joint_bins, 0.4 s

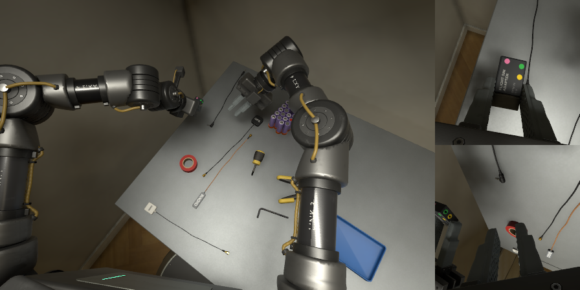R joints 99 10 -120 42 -59 71 149, 643 -103 126, -28 64 -71, -30 -77 -57, 20. L joints 111 10 -115 91 -53 -6 150, 648 39 125, 47 -19 -86, -37 -93 0, 29. Torso joints 660. Base. Camera 207 -152 793, 41 12 -90, 13 -99 -7

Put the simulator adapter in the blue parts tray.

128 129 128 129 127 127 127 45 128 127 128 128 128 128 128 0 128 128 128 105
